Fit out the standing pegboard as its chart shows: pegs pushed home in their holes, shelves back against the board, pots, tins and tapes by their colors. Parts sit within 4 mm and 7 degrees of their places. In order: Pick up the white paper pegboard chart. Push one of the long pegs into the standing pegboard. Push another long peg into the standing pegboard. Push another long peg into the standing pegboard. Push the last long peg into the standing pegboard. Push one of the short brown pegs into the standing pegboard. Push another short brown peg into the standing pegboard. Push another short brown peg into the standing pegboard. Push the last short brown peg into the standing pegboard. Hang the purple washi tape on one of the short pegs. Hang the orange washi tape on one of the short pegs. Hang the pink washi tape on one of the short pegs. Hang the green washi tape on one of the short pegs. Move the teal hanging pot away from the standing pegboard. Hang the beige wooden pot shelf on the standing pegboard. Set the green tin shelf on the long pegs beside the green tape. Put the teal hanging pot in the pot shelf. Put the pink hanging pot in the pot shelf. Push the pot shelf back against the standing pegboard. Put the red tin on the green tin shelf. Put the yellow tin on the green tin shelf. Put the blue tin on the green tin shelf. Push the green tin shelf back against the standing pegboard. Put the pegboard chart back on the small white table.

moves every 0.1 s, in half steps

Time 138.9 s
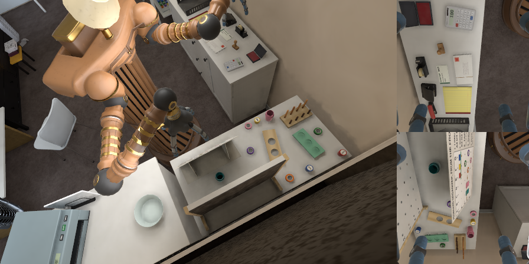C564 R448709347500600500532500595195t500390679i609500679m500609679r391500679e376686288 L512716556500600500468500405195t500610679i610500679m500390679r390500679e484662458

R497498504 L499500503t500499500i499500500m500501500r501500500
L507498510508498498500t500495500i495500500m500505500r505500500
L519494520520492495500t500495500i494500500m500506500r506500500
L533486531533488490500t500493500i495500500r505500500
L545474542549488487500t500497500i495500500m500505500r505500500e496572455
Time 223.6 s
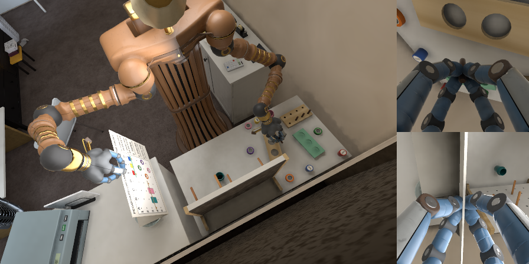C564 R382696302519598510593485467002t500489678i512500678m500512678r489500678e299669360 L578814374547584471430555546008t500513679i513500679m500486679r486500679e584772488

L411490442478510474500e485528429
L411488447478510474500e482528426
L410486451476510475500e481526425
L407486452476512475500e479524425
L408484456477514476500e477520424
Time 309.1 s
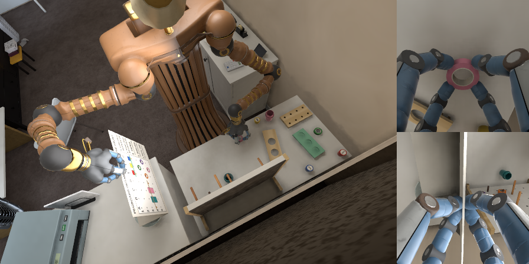C564 R382696302519598510593485467003t500489678i512500678m501512678r489499678e299669360 L514830382510596475404516522044t500531679i531500679m500467678r468500679e577781476

L439492417467506485500
L439492417467506485500
Rt500515491i482490489r522505485 L440492420468506483500e457528424
L440492420467506480500e456524422
L439492417465506479500e452522427
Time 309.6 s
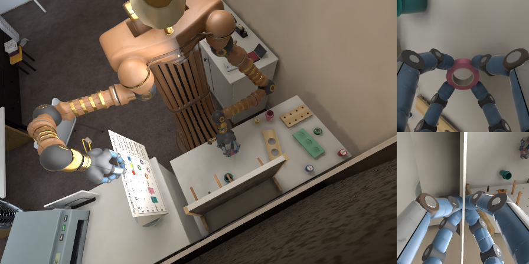C564 R382696302519598510593485467003t500489678i512500678m501512678r489499678e299669360 L498828358522583449409536519044t500531679i531500679m500467678r468500679e565790455

L439492415464506477500e447520429
L441492416464506477500e443518432
L441492416465506475500e443514434
L444492415463506474500e440510435
L444492415463506474500e440508435
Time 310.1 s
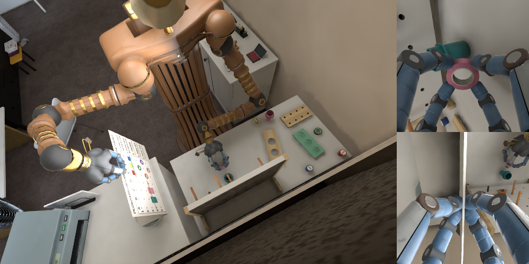C564 R382696302519598510593485467003t500489678i512500678m501512678r489499678e299669360 L482825334536557426420560508044t500531679i531500679m500467678r468500679e548795436

L446492414462506472500e436508440
L448494414463506470500e430508450
L451494418464506471500e427510462
L458494423466506471500e424516476
L465496427468506472500e424516486
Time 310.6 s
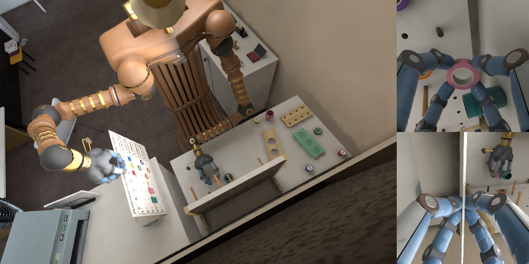C564 R382697302519598510593485467003t500489678i512500678m501512678r489499678e299669360 L469823309545521413439579488044t500531679i531500679m500467678r468500679e527799424

L471498434469506475500e431508479
L478500442476504479500e452492463
L488500454483504484500
L497496475
hold
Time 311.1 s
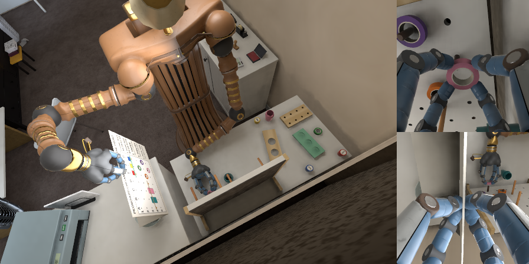C564 R382697302519598510593485467003t500489678i512500678m501512678r489499678e299669360 L464822295545497411453584474044t500531679i531500679m500467678r468500678e515798416

hold
hold
hold
hold
L500498500
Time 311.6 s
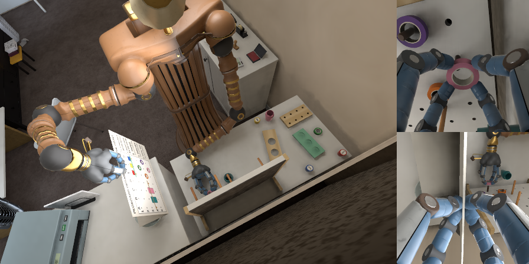C564 R382696302519598510593485467003t500489678i512500678m501512678r489499678e299669361 L464822295544497410453584474044t500531679i531500679m500467678r468500678e516798417

hold
L499498502
hold
hold
L506490491
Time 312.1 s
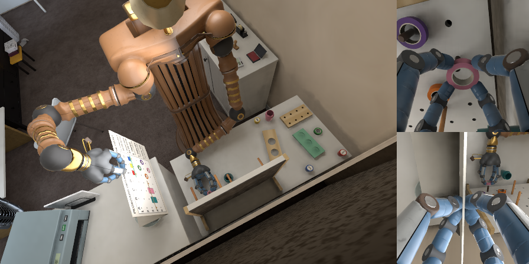C564 R382696302519598510593485467003t500489678i512500678m501512678r489499678e299669360 L464822295544497410453584474044t500531679i531500679m500467678r468500678e515798416

L510484480
L516488472
L519496469
L518504473
L511508483
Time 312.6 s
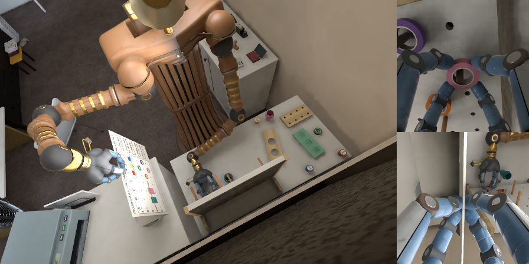C564 R382696302519598510593485467003t500489678i512500678m501512678r489499678e299669360 L467821287544497410453584474044t500531679i531500679m500467678r468500678e516795413

L505506493
hold
hold
hold
Lt500494498i490500496m501508497r509500497
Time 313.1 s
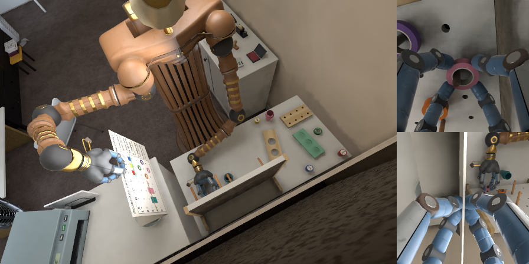C564 R382696302519598510593485467003t500489678i512500678m501512678r489499678e299669361 L468822286544497410453584474044t500531679i531500679m500467678r468500678e515795412

Lt500498499i497500499m500503499r503500499
Lt500501500i501500500m500499500r499500500
Lt500502500i501500500m500499500r499500500
Lt500502500i502500500m500499500r498500500
Lt500502500i502500500m500498500r498500500
Lt500506500i506500500m500494500r494500500
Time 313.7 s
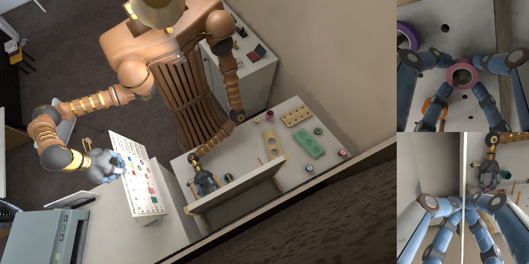C564 R382696302519598510593485467003t500489678i512500678m501512678r489499678e299669361 L468822286544497410453584474050t500534679i535500679m500464679r465499679e515795412

Lt500509500i509500500m500491500r492500500
Lm500493500
Lm500497500
hold
hold
L500498506
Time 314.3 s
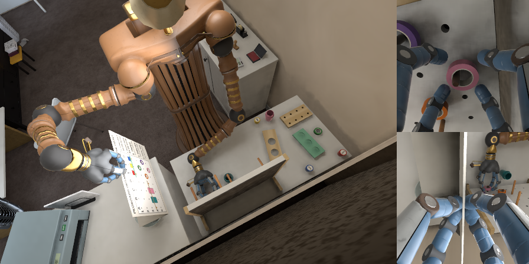C564 R382696302519598510593485467003t500489678i512500678m501512678r489499678e299669361 L468822286544497410453584474066t500543679i543500679m500457679r458499679e515795412

L492498520
L484498539e499508513
L478496560504498502500e499514523
L480494572511496505500e498520536
L498490585518492509500e505528556
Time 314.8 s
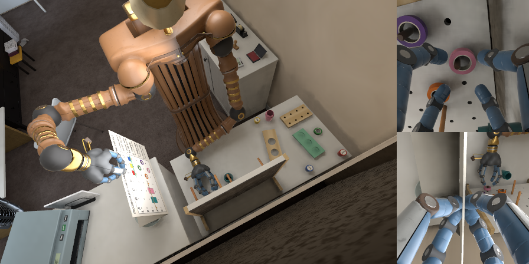C564 R382696302519598510593485467003t500489678i512500678m501512678r489499678e299669361 L463822298545502411451584477066t500543679i543500679m500457679r457499679e516799419

L520486594523488513500e517528565
L540486587524488516500e529520555
L554488574524488514500e534512548
L563492564523488513500e534510548
L565494559521490513500e537506543
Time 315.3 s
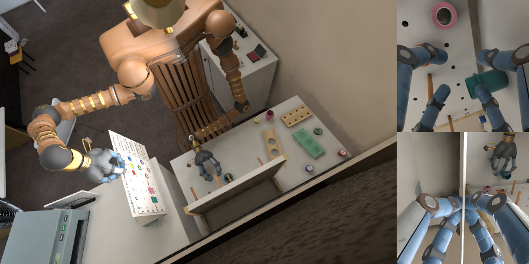C564 R382696302519598510593485467003t500489678i512500678m501512678r489499678e299669360 L474820320550528418441581492066t500543679i543500679m500457679r457499679e526804436

L570494556519490512500e543500537
L579492556521490513500e550494535
L585494556523490513500e557488536
L590496554523490513500
L595498553523492512500t500501500
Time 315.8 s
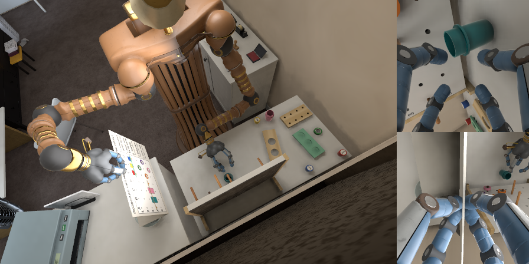C564 R382696302519598510593485467003t500489678i512500678m501512678r489499678e299669360 L495820335550549429432573503066t500543679i543500679m500457679r457499679e543801447

L597498552521492513500
L597500552521492513500
L598500551521494513500e562470549
L600500547521494513500e561468553
L600502545521494513500e555468557
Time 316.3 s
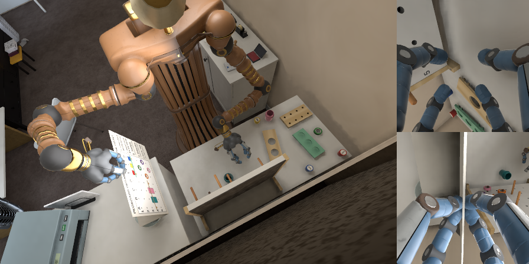C564 R382696302519598510593485467003t500489678i512500678m501512678r489499678e299669360 L521820349546567441424563512067t500544679i543500679m500457679r457499679e562793462

L600502545519494512500e551466561
L600500545519496512500e548464563
L600502545518496514500e544464563
L601502543516496513500
L602502541517498511500
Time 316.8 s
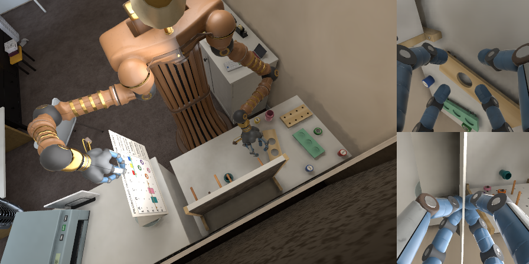C564 R382696302519598510593485467003t500489678i512500678m501512678r489499678e299669361 L548822361539580455416551519067t500544679i543500679m500457679r457499679e574783480

L600504541517498511500e533460552
L601504539514498512500e532458550
L603502539514498512500e530458544
L603502539514498512500e525458538
L602504537514500512500e524458531
